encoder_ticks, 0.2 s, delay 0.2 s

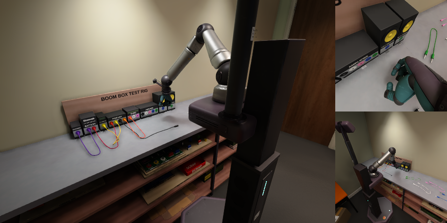R joints 26 58 37 99 90 -36 -39, 600 11 103, 14 41 -90, 44 -84 -32, 10, tips 17 29 106, 17 65 108, 6 43 74, -10 41 66, -22 40 59. Torso joints 806. Base. Camera -315 594 515, 76 -53 -38, -58 -81 -3
2339,2710,2467,3176,3072,1636,1601,10,17,29,106,17,65,108,6,43,74,-10,41,66,-22,40,59,806,0,0,2048

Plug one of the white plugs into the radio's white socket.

2520,2668,2396,3231,2923,1842,1421,10,18,29,106,17,66,108,6,44,74,-10,41,65,-22,40,59,806,0,0,2048
